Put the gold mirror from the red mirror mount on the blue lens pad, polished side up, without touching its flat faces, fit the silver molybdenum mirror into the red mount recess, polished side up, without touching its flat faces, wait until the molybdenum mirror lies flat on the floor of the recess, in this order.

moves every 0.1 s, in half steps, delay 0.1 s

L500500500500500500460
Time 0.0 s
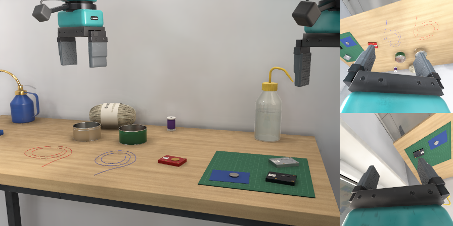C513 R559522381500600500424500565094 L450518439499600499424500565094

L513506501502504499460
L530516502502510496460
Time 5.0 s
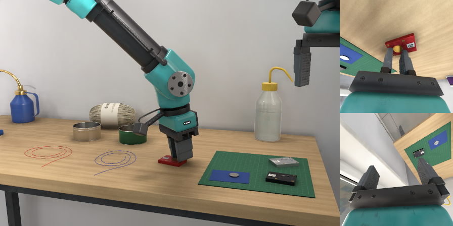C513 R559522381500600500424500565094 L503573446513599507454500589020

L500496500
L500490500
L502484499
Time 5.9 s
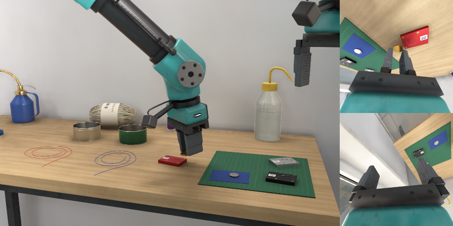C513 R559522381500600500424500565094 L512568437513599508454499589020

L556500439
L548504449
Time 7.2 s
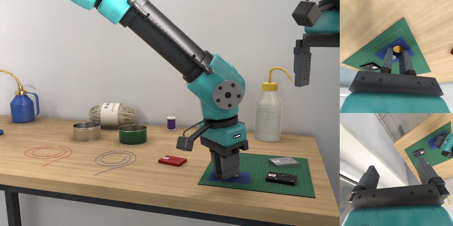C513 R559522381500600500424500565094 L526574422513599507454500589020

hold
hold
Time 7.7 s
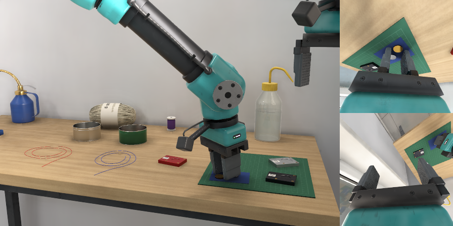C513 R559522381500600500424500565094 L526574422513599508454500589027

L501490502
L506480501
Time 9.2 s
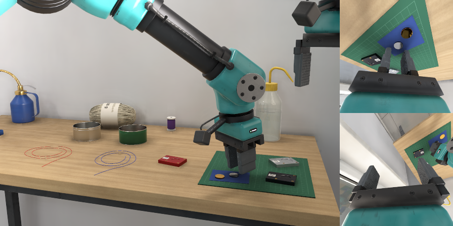C513 R559522381500600500424500565094 L534573423513599507454500589027

L500510500
L500506500
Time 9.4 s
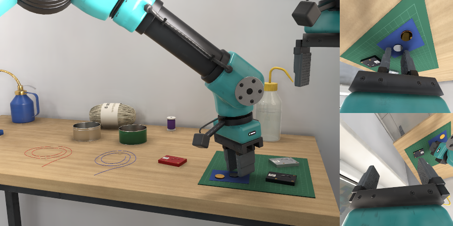C513 R559522381500600500424500565094 L534574423513599507454500589027

hold
hold
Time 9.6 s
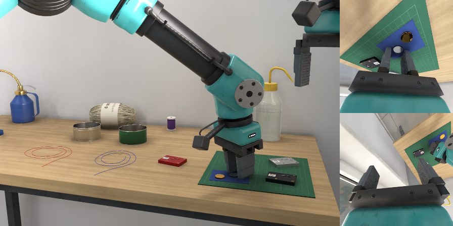C513 R559522381500600500424500565094 L534574423513599507454500589027

hold
L500500500498500501497
L500500500498500501496
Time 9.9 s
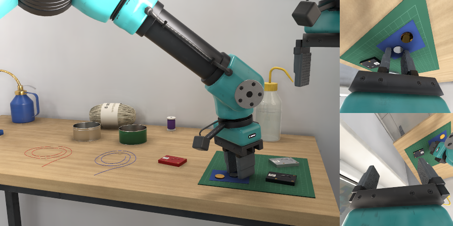C513 R559522381500600500424500565094 L534574423513599507454500589026

hold
L500500500500500500497
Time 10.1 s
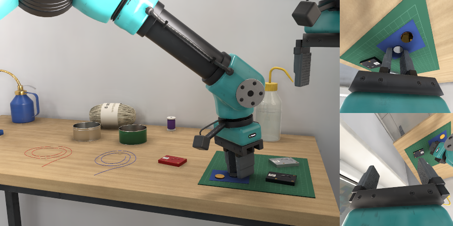C513 R559522381500600500424500565094 L534574423513599507454500589023

hold
L500500500500500500497
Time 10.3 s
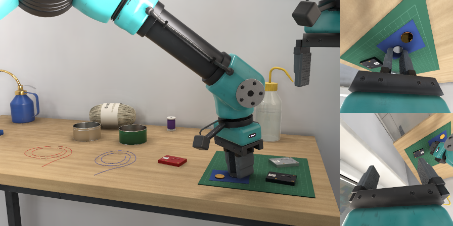C513 R559522381500600500424500565094 L534574423513599507454500589019

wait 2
L500496500500500500496
L500488500500500500508
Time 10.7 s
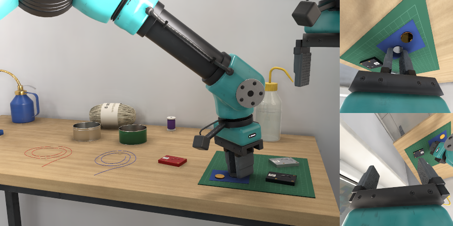C513 R559522381500600500424500565094 L534574423513599507454500589019

L497476502501500497500
L489468509502500496500
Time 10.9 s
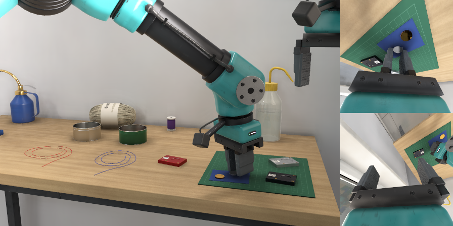C513 R559522381500600500424500565094 L533572423514599507454500589019

L465472527502500496500
L441484545501500494500
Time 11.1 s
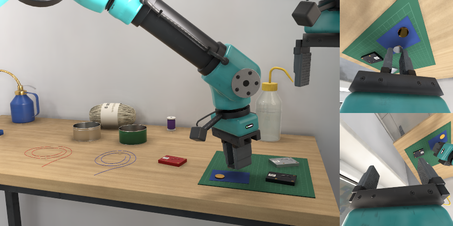C513 R559522381500600500424500565094 L530569426515599508454500589019

L426492556501500494500
L424498560502500496500
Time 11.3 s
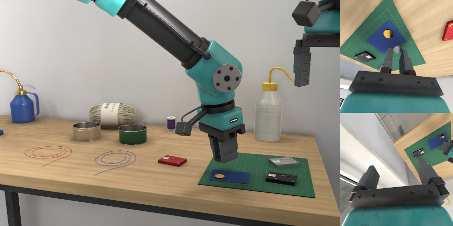C513 R559522381500600500424500565094 L522568432518598509454501589019

L427500557502500496500
L431500553502500496500
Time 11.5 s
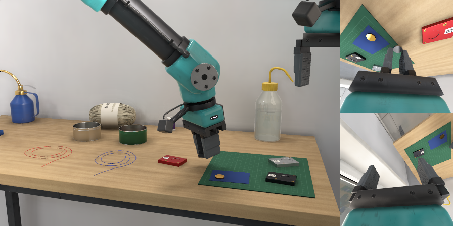C513 R559522381500600500424500565094 L514568438519598510454500589019

L441502542502500496500
L456508532502500496500
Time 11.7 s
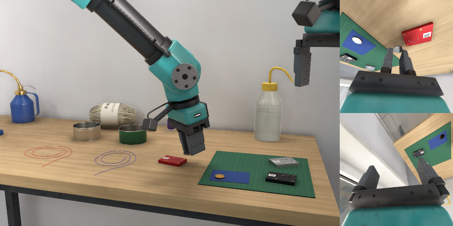C513 R559522381500600500424500565094 L507568443521597510454500589019

L473516522
L488522510502500499500
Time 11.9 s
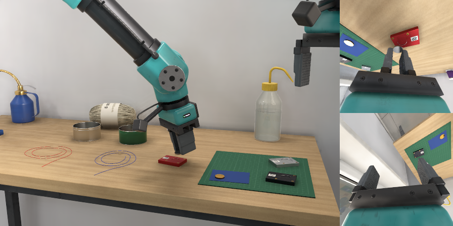C513 R559522381500600500424500565094 L504569445522597511454500589019

L497516502502500499500
hold
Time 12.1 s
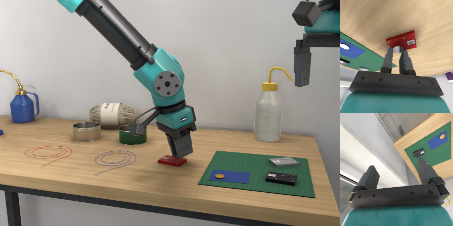C513 R559522381500600500424500565094 L503571446522597512454500589019

hold
hold
L500504500
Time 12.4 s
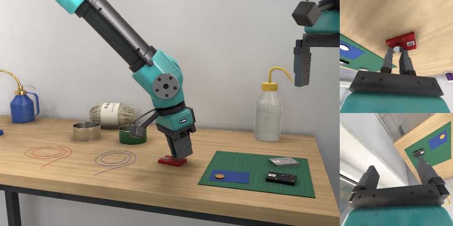C513 R559522381500600500424500565094 L503571446522597512454500589019

L500506500
L500506500
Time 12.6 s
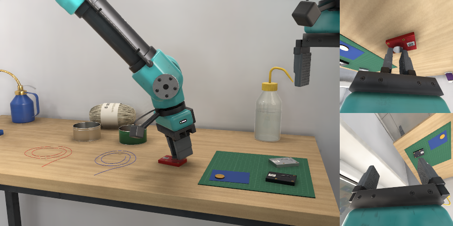C513 R559522381500600500424500565094 L503572446522597512454500589019

L500504500
L497504499
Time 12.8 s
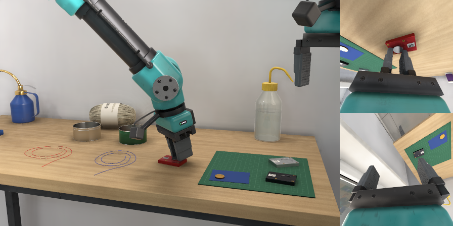C513 R559522381500600500424500565094 L503573446522597512454500589019

hold
L498502501498500504500
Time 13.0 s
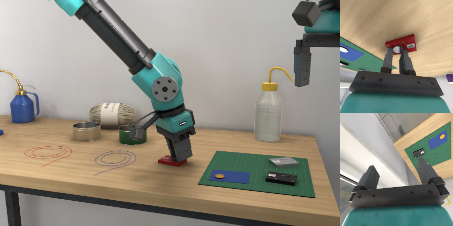C513 R559522381500600500424500565094 L503573446522597512454500589019

L500502500494500509500
L499502498495500508500
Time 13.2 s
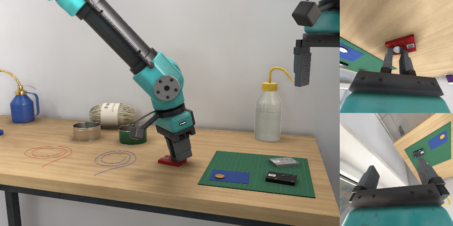C513 R559522381500600500424500565094 L503573446519598509454501589019

hold
L500500500
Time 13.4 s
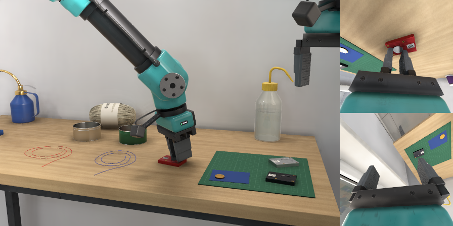C513 R559522381500600500424500565094 L503573446518598509454500589019

hold
L500500500500500500510
L500500500500500500508
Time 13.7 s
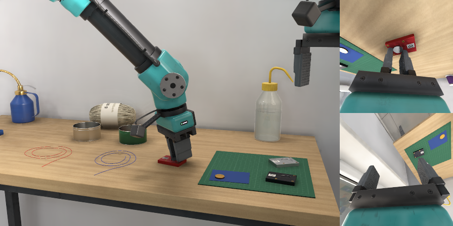C513 R559522381500600500424500565094 L503573446518598509454501589020

hold
hold
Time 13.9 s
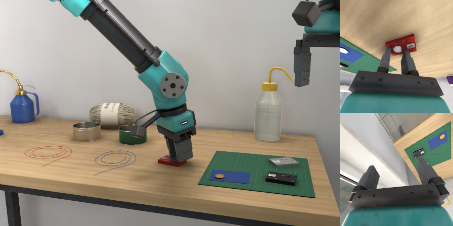C513 R559522381500600500424500565094 L503573446518598509454500589027

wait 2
L500496500
L500488500
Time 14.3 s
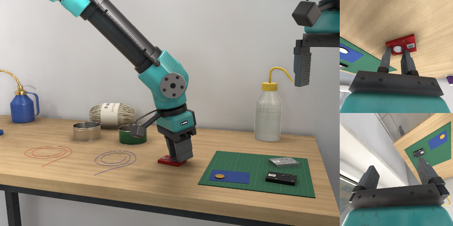C513 R559522381500600500424500565094 L503573446518598509454501589027

L499472498
L494456499
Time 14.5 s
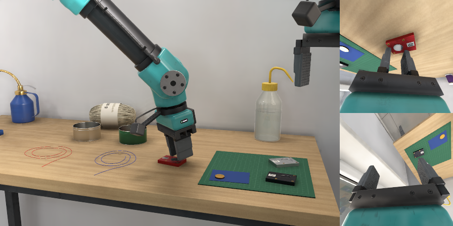C513 R559522381500600500424500565094 L503570445518598509454501589027

L480440491
L465432482
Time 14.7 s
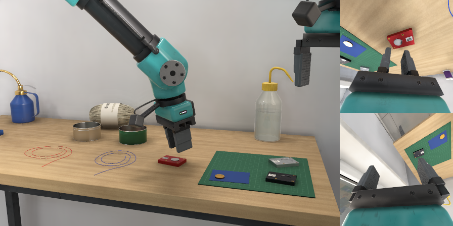C513 R559522381500600500424500565094 L501564445518598509454500589027

L457434477
L460448478
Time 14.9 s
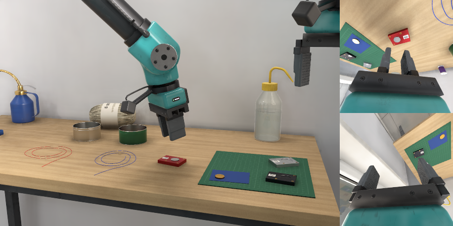C513 R559522381500600500424500565094 L496556442518598509454500589027

L468458483
L474470488
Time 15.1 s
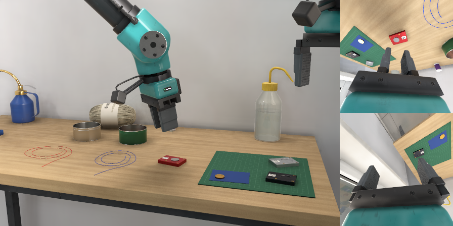C513 R559522381500600500424500565094 L493551440518598509454500589027

L486484492
hold
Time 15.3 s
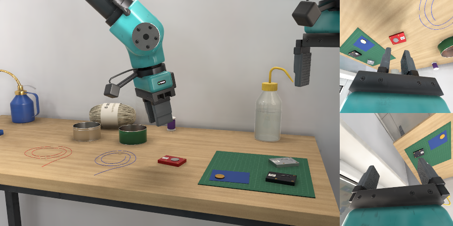C513 R559522381500600500424500565094 L491549439518598509454500589027

L500500500
hold
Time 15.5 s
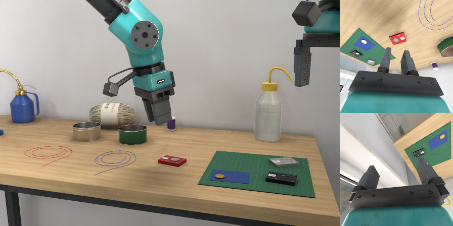C513 R559522381500600500424500565094 L491549439518598509454500589027

hold
hold
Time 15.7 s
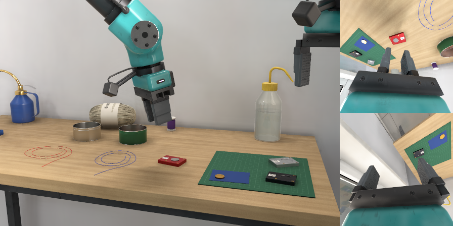C513 R559522381500600500424500565094 L491549439518598509454500589027

hold
hold
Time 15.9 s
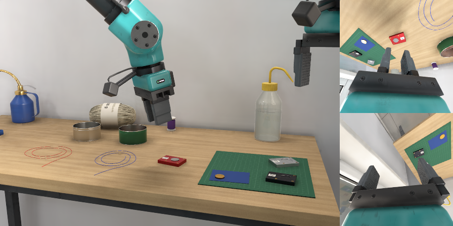C513 R559522381500600500424500565094 L491549439518598509454500589027

hold
hold
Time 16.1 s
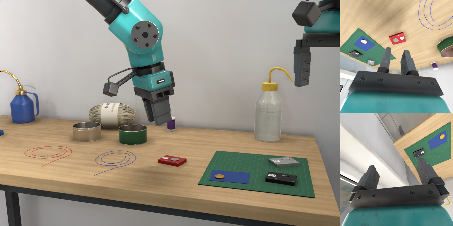C513 R559522381500600500424500565094 L491549439518598509454500589027

hold
hold
